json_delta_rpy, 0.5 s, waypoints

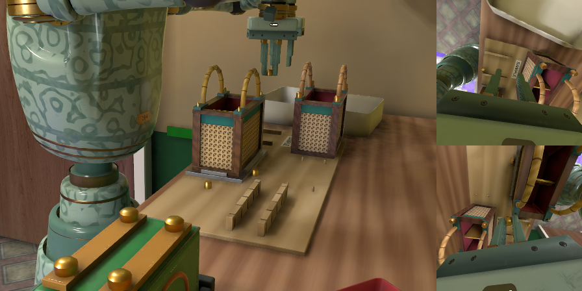R 421 131 224, 0 -1 -100, -90 -44 0, 14. L 389 344 216, 0 0 -100, 100 6 0, 34. Base. Camera 753 -988 406, -36 88 -31, 92 39 3

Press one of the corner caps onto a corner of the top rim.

{"right": {"position": {"x": -16.9, "y": 3.2, "z": -28.4}, "rotation": {"roll": 0.1, "pitch": 0.1, "yaw": -7.3}, "grip": 0.00}, "left": {"position": {"x": 0.4, "y": -0.1, "z": -0.1}}, "base": {"forward": 0.1, "left": 0.1, "turn_left": 0.0}}
